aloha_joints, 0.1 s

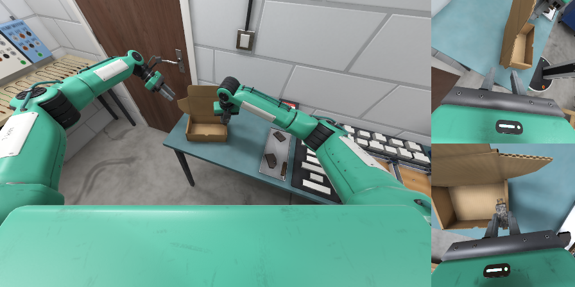R joints 62 20 -68 90 54 -95 58, 633 -47 127, 17 1 -99, 7 -100 1, 21. L joints 81 33 -89 50 128 -81 -78, 747 229 186, -14 -64 -76, -99 4 15, 35. Torso joints 732. Base. Head 0 56. Camera 129 1 670, 55 0 -83, 0 -100 0
[1.417, 0.570, -1.556, 0.865, 2.232, -1.411, -1.366, 0.32, 1.078, 0.343, -1.192, 1.576, 0.950, -1.666, 1.006, 0.19, 0.732, 0.000, 0.000, 0.000, -0.001, 0.978]

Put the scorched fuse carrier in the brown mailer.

[1.416, 0.570, -1.555, 0.865, 2.232, -1.410, -1.367, 0.32, 1.096, 0.198, -1.206, 1.455, 0.904, -1.676, 1.142, 0.16, 0.733, 0.000, 0.000, 0.000, -0.002, 0.979]
